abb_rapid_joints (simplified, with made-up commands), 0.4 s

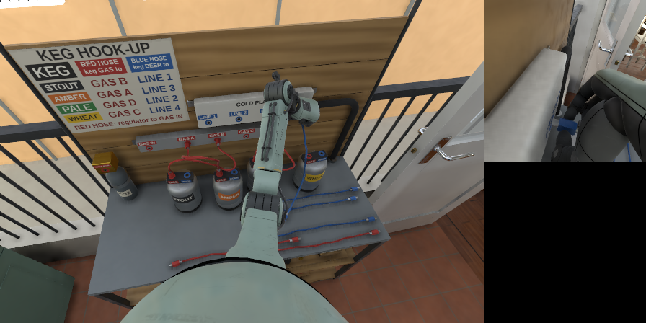R joints 15 42 79 -30 -88 77, 783 -285 356, 43 0 -91, -2 -100 0, 6, tips 22 37 129, 24 71 130, 8 54 76, -14 52 67. Torso joints 698. Base. Camera 106 -7 953, 63 -5 -78, -9 -100 0
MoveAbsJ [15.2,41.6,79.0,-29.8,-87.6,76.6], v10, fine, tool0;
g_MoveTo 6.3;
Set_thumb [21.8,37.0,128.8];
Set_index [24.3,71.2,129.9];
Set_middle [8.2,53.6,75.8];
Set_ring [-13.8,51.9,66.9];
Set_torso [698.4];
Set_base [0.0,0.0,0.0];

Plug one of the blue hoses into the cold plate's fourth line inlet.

MoveAbsJ [15.4,40.2,80.7,-29.2,-85.4,78.1], v20, fine, tool0;
g_MoveTo 0.0;
Set_thumb [23.5,46.5,124.8];
Set_index [26.2,62.7,126.0];
Set_middle [8.2,53.2,76.3];
Set_ring [-13.7,51.5,67.2];
